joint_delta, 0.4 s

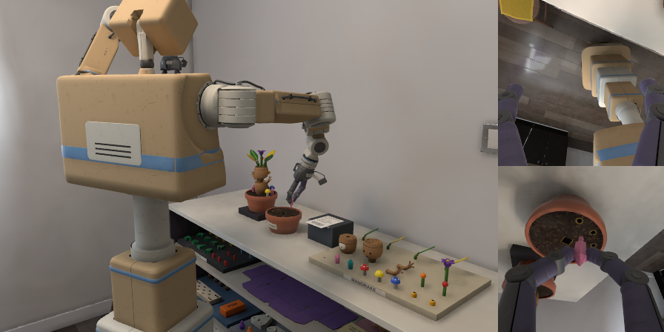R joints 88 25 -110 57 -54 27 -45, 510 -212 135, 4 40 -91, -99 10 0, 9, tips 0 -14 145, 0 11 146. L joints 152 4 -145 71 -82 71 -142, 404 245 505, 0 0 -100, 0 -100 0, 126, tips 0 75 146, 0 -74 147. Torso joints 588. Base. Camera -841 -809 565, 85 49 -20, 50 -87 -1

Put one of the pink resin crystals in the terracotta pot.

R478491496480519495493491t500512495i500482492 L500500500500500500500500 B500500500
